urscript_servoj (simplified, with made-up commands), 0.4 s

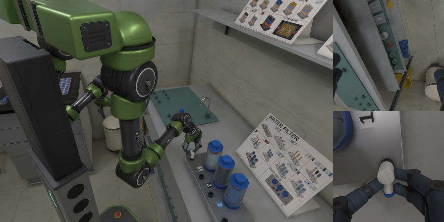R joints -8 -8 110 -28 -72 -138, 462 -220 74, -1 -3 -100, -84 55 -1, 10, tips 0 -14 144, 12 14 146, -12 12 145. L joints 6 -32 144 -23 -109 -63, 300 256 166, 41 -17 -90, -51 78 -38, 126, tips 0 75 145, 12 -74 147, -12 -74 147. Torso joints 758. Base. Camera -242 -645 883, 62 55 -56, 68 -73 4
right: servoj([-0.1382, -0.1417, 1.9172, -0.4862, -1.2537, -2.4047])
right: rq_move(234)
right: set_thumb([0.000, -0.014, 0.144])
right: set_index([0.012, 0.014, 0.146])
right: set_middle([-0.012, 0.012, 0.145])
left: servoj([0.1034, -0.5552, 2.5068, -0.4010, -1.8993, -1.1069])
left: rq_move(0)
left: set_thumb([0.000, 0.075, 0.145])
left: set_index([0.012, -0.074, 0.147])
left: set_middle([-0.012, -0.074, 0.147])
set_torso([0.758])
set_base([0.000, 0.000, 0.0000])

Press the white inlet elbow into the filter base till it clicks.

right: servoj([-0.1366, -0.1423, 1.8813, -0.4897, -1.2229, -2.3891])
right: rq_move(255)
right: set_thumb([0.000, 0.008, 0.133])
right: set_index([0.012, -0.004, 0.138])
right: set_middle([-0.012, -0.004, 0.138])
left: servoj([0.1001, -0.5515, 2.5059, -0.4022, -1.9041, -1.1057])
set_base([0.000, 0.000, -0.0001])
